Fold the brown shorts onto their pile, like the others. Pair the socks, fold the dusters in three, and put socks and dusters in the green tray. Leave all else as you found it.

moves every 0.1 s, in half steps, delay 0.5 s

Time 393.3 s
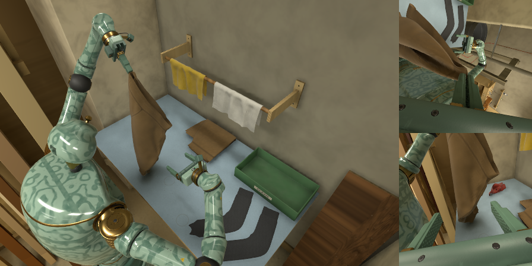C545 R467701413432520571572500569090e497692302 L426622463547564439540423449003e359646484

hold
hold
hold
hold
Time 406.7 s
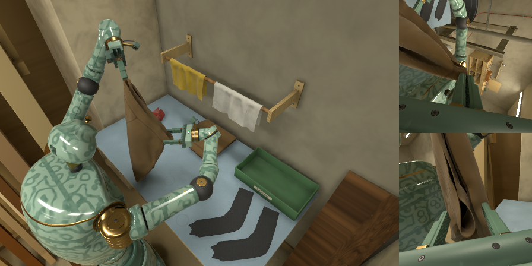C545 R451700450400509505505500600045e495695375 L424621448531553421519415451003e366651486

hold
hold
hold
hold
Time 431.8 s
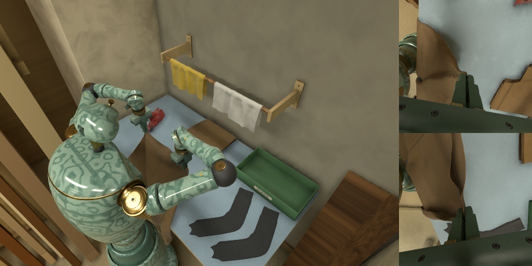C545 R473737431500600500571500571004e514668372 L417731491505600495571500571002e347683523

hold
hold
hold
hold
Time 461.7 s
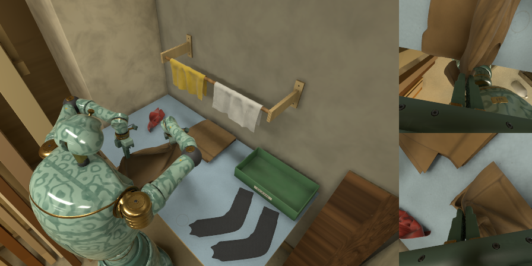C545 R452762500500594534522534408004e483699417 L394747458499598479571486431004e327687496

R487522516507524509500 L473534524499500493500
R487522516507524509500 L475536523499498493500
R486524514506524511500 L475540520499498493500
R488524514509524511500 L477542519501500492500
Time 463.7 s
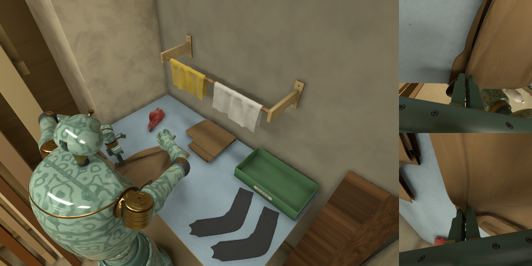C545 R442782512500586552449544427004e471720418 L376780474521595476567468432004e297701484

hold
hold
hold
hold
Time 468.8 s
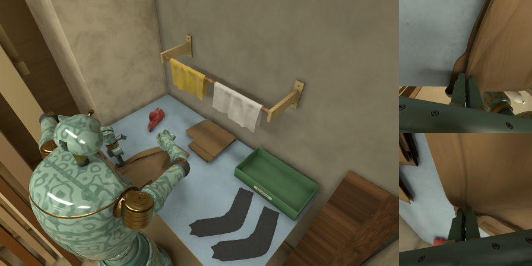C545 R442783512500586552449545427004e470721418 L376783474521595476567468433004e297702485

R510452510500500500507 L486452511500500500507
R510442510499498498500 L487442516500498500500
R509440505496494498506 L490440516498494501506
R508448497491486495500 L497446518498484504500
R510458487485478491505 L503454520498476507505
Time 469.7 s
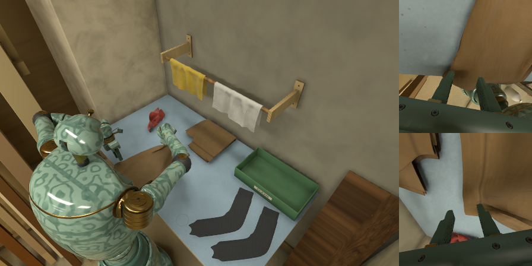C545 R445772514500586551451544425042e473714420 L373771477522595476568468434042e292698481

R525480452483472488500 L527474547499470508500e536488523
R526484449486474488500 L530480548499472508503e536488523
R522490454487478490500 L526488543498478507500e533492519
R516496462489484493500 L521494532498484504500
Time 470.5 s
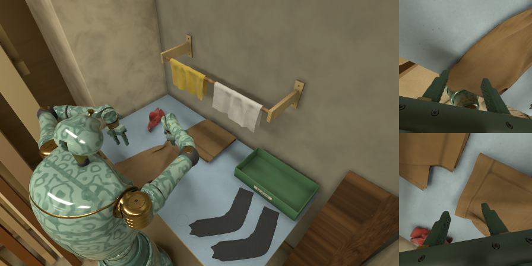C545 R453759501499595530491530405058e482700417 L380757492519596481592476468060e300693487

hold
hold
R504498492499494498500 L505498503501494502500
R509498483498484497500 L510498510500488503500
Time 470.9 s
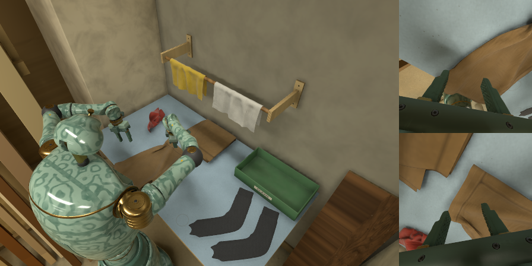C545 R456759495500597526499526403059e486698415 L383756497518596481594477475060e303693489

R514498473495476497500 L515498516501484504500
R519496467493470498500 L521500519499482506500
R521496465493468498500 L522500521499480506500
R520498464493466495500 L522500521499480506500
R520498464493466495500 L520500522501480504500
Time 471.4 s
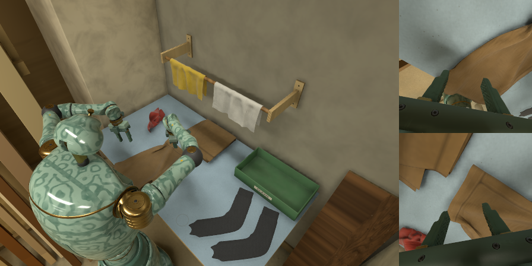C545 R456759495500597525501525403061e486698415 L383756497518597481594478476060e303693489

R520496464492466496500 L522498521501480504500
R520496464492466496500 L522498521501480504500
R521496463492468496500 L522500521499480506500
R521496463492468496500 L520500522499480506500
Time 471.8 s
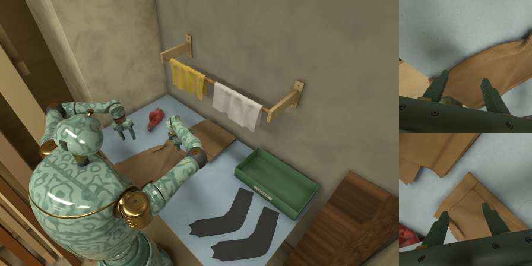C545 R460758488497598520524521405061e492695410 L388756502517597483598482491060e310693492

R520496464492466496500 L520500522501480504500
R520496464492466496500 L520498522501480504500
R520496464492468496500 L521498519499480506500
R523498464493468495500 L521498519501480504500
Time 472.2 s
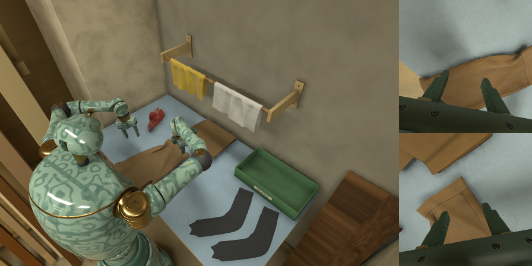C545 R465758480496599515548515414061e497693406 L392756506515598486599485505060e316693494

R521498463493466495500 L522500521501480504500
R521496463492466496500 L520500522499480506500
R521496465492468496500 L519500521499480506500
R516496472495474497500 L517498518501484504500
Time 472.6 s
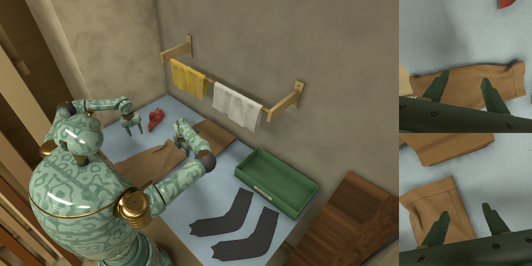C545 R469757472496600508569508428061e500690402 L397756511513598487597490520060e322693496

R511498478496482498500 L512498511502488503500
R506498488497490500500 L505498506
L501500502500498500500
hold
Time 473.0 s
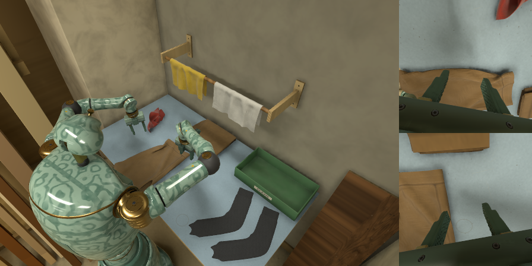C545 R474757466498600503583503444061e503687398 L401757515511599488594493533060e327693497

hold
hold
B503502496
B508505489
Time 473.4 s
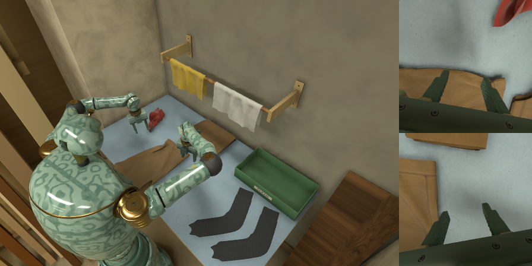C545 R476757461499600500590501457061e504686396 L404756518510599490591495541060e331693497

B513509483
B517511478
B519512476
B519512476
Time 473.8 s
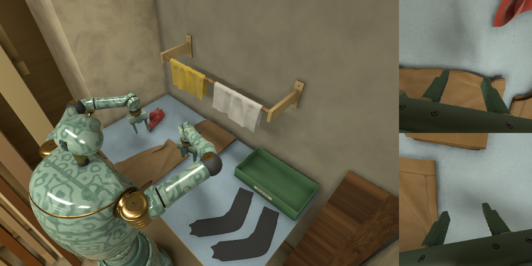C545 R476757461499600500590500457061e504686396 L404757518510599490591495541060e331693497

L500498497 B516511479
B512508484
B506504491
hold
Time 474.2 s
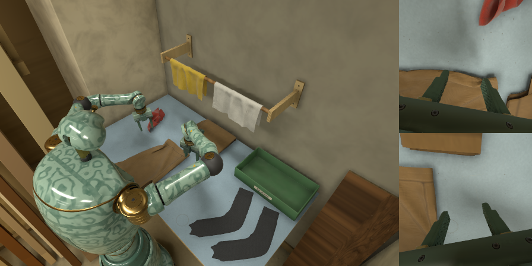C545 R482757464499600500587500451061e506686396 L413757525509599489593495536060e339693508

hold
hold
hold
hold
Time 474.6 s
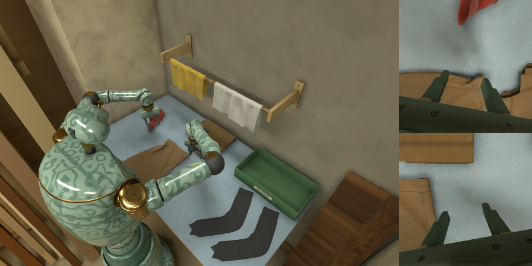C545 R486757465499600500585500447061e507686397 L420757530509599488595495531060e346693516

hold
hold
R495502504503492500500 L505502496500498500500
R493506511504484502500 L509506493497494500500
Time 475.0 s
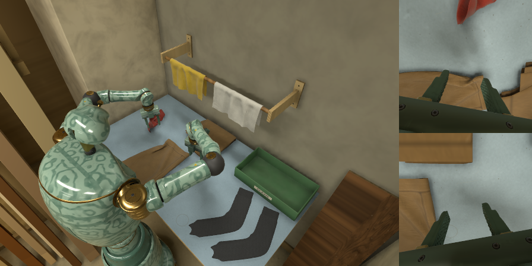C545 R486757465499600500585500447061e507686396 L420756529509599489595495531060e346693516

R490510516505478503500 L514510489496492501500
R486512521507472502500 L517512489496490501500
R485512522507468502500 L518512488496488501500
R485512522508468504500 L519512485496488501500
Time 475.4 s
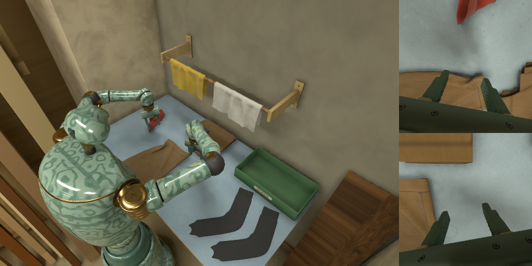C545 R486757465499600500585501447061e507686396 L420757529509599489595495531060e346693516

R485512522508468504500 L519512485494488502500
R485512522508468504500 L522512485493490501500
R485514522508468504500 L520512487494490499500
R485514522508468504500 L519514485496488501500
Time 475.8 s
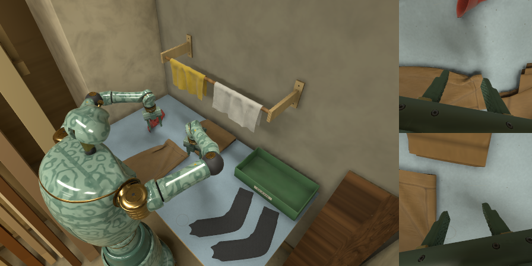C545 R484759469497600504593504464061e506687398 L424759527509599486593497537060e349695516

R485512522510470503500 L517514486496488501500
R483512521508470504500 L520512487496490501500
R485512520507468502500 L520512487496490501500
R483512521507468502500 L520512487496488501500
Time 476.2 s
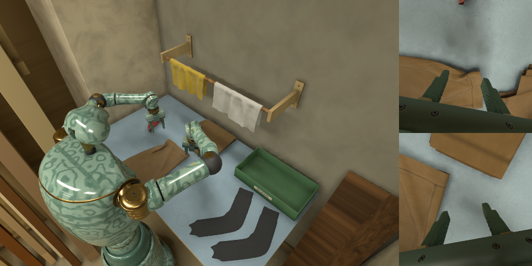C545 R480762473493599508599508487061e505690401 L428762524509598482589500545060e353697516

R483512521508468504500 L518512488494488499500
R483512521508468504500 L517512486494490499500
R486512521508470504500 L519514485496490501500
R485512520508470504500 L522514485496488501500
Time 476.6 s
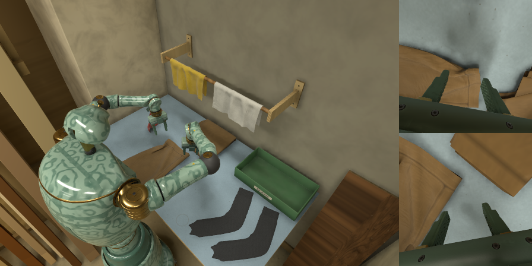C545 R477765478488599512599511511061e503693403 L432765521510597480585502552060e357699515

R485512520508468504500 L520512487496488501500
R483512521508468504500 L520512487496488501500
R483514521508470504500 L518512488494488499500
R483512521508470504500 L518512488494490499500
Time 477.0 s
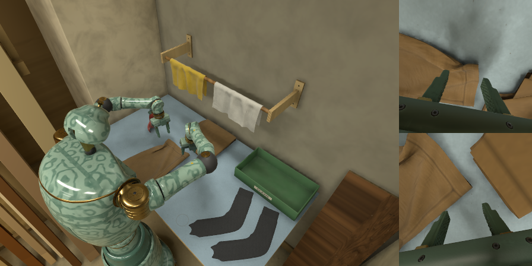C545 R473768484482597514592512537061e500697407 L437768518511597477580505560060e361703514

R487508516507474502500 L514510489496492501500
R490506510506482501500 L511508491498494501500
R494504505
R498500501500498500500
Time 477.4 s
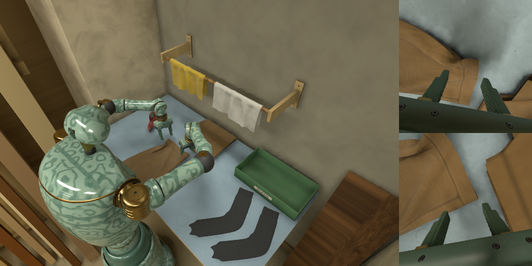C545 R470771487476596514582512556061e498700410 L441771516512596474575508566060e364705513

hold
hold
R499506498 L500506497500500500503
R499514498502500499503 L500514497
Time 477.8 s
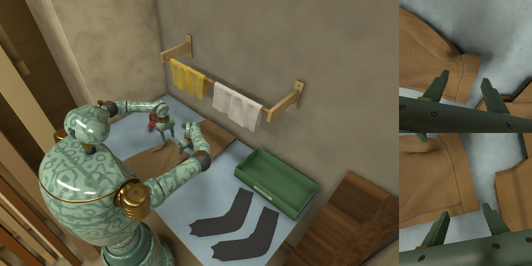C545 R468773491472595514572510569061e494702413 L444773514513595473571510569060e367707512

R499524498 L500522497
R499528498500500500500 L502526499
R497530500 L500530497
R498530501 L500530497
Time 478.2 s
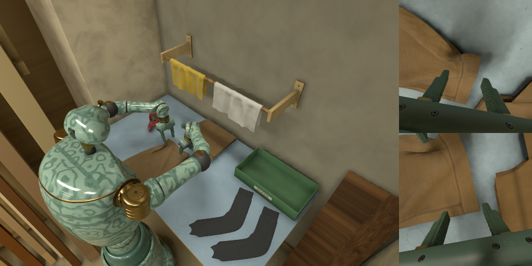C545 R468773491472595514571511569061e494703413 L444773514513595473571510569061e368707511

R499530498 L500530497
R499528498 L500530497
R500524500 L502524499
R500518500 L500516497
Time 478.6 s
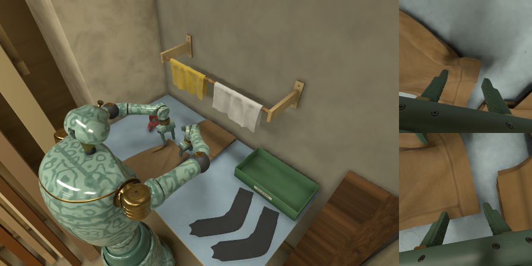C545 R468778491472595514571510569064e493705414 L444778514513595472571510569063e368709511

L499508498
R499502498
hold
hold
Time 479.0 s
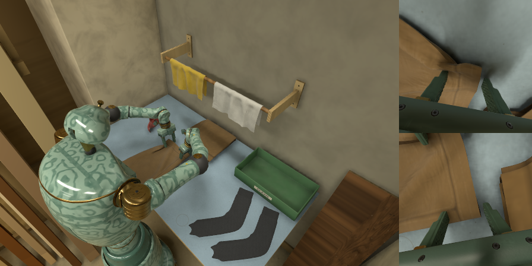C545 R467784491472595514571511569064e491709414 L445785514513595473571510569063e370713509

hold
L500502500
R499502498 L500504500
hold
R500502500
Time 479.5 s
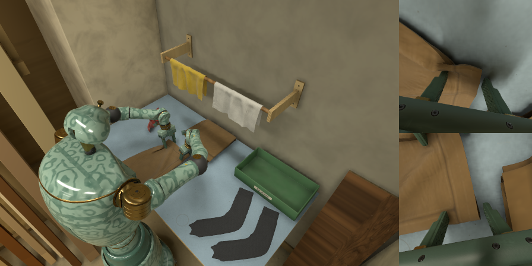C545 R467786491472595514571510569064e491711415 L445786513513595473571510569063e370714509

hold
hold
L499502498
R500504500 L499504498
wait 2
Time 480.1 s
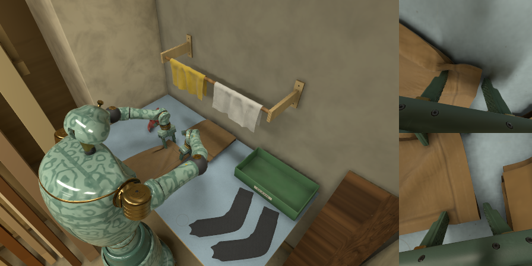C545 R467786491472595514571511569064e490711415 L445787514513595473571510570063e370714509

R496502498500500500494 L498504497498500501495
R495502497500500500489 L496504495498500501490
R496502495 L495504494
R496500495502500499493 L494502492498500501493
R493498495 L493502491
R493498495500500500494 L494502492498500501493
L494502492
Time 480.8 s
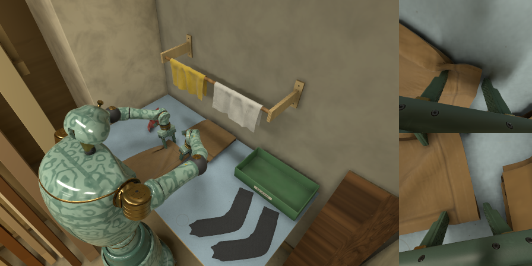C545 R467786491472595514571511569060e490711415 L445787514514595473571510570058e370714509

R496500495500500500494 L493502495500500500495
R495500494 L493500495
R493498495500500500494 L493500495500500500494
R493498495 L495500494
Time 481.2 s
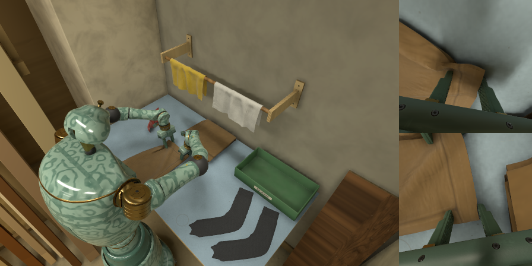C545 R466787490472595514571510569046e491711414 L444787513514595473571510570046e369714509

R496500495500500500494 L495502494500500500493
R496500495 L495500494
R496500495500500500494 L493500495500500500495
R493500495 L493502495
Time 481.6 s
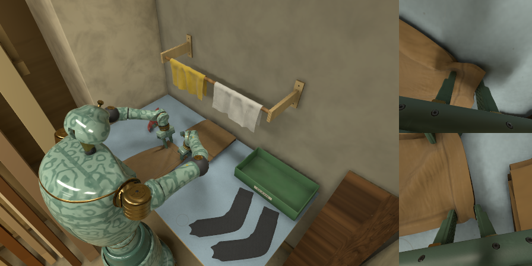C545 R466787489472595514571510569034e492711413 L443787512513595472571510570035e368714509

R495500494500500500494 L495502494500500500493
R496500495 L495502494
R496500495 L495502497
hold
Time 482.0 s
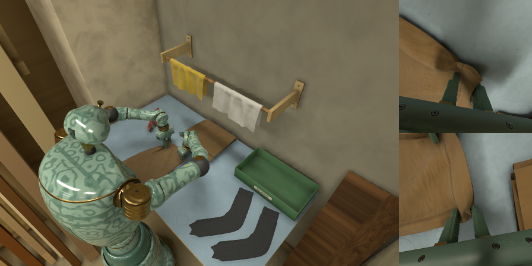C545 R464786488472595514571511569017e493710412 L442787510513595472571510570018e366714510

L498502497
hold
hold
R499500498500500500495 L499502498500500500496
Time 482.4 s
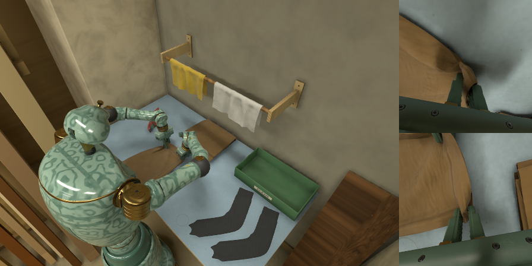C545 R464786487472595514571510569013e493710412 L441787510514595473571510570012e365714510

hold
hold
L498504501
R500502500499500498495 L498504501498500501495
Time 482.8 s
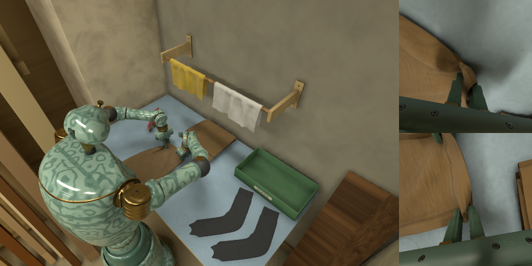C545 R463786487472595514571511569013e493710412 L441787509514595473571510570012e365714510

R500502500499500498495 L500502500500500500495
L500504500
hold
hold
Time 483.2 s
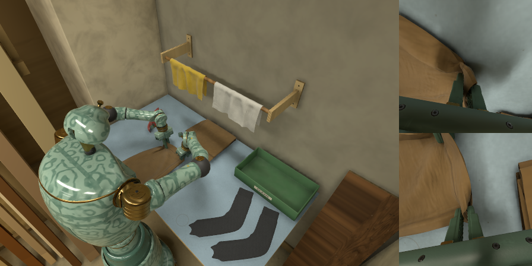C545 R463786487472595514571511569010e494710412 L441786509514595472571510570009e364714510

hold
hold
R507494502503500498500 L502494503
R509480505505500496500 L507480505503500498500
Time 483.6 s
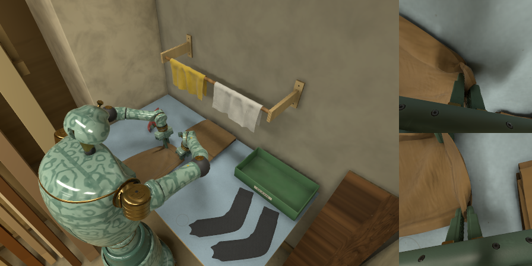C545 R463786487472595514571511569008e493710412 L441786509514595472571510570006e365714510

R512464508505500493500 L512462511506500495500
R513454510507500492500 L514450514508500494500
R516446513507500492500 L514444514509500493500
R516446513507500492500 L516444513508500491500
R516446513508500491490 L517446515508500491500
R516448513510500490500 L517446518508500491500
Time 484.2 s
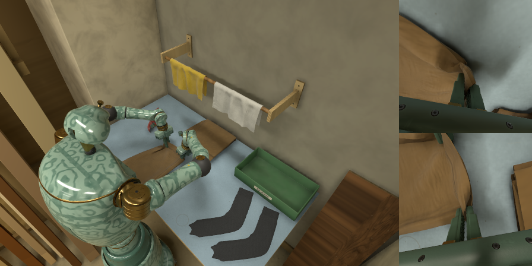C545 R464782488474595516572507569006e495707411 L442782510515595474571508570006e364712511

R517448515510500490500 L517446518510500490500
R518446516510500490500 L518446516510500490500
R518446516508500488500 L518448516510500490500
R518446516508500488500 L517446518511500491500
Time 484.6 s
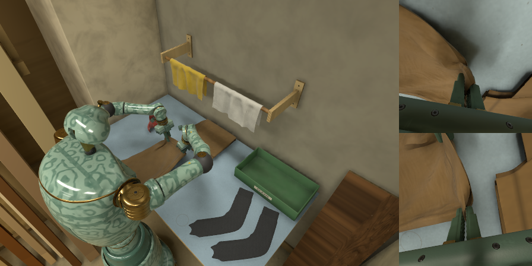C545 R467771491480595522572499570005e497700410 L445771513521596480572499570006e363707513

R518448516510500490500 L517446518513500490500
R518446516510500490500 L517446518511500488500
R517446515510500490500 L515446516511500488500
R514446514510500490500 L515446516510500490500
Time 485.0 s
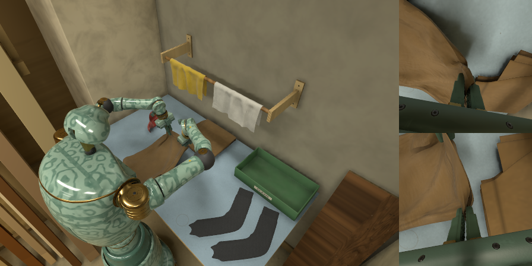C545 R471760494487595529571489569005e498693410 L449760517528595486571489570006e362702514

R516444513511500488500 L514444514511500488500
R516444513512500486500 L514444512513500487500
R514444512512500486500 L513444513513500487500
R512442511513500484500 L513444513513500487500
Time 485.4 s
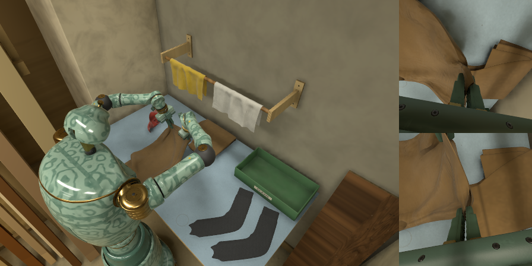C545 R474750497493594534570480569005e498688409 L452750520534594493570480568006e361698514

R512442511514502486500 L512442511513500487500
R512446508513502487500 L510444510513500487500
R511454507510500490500 L509452508511500488500
R507466505507500492500 L505466506508500491500
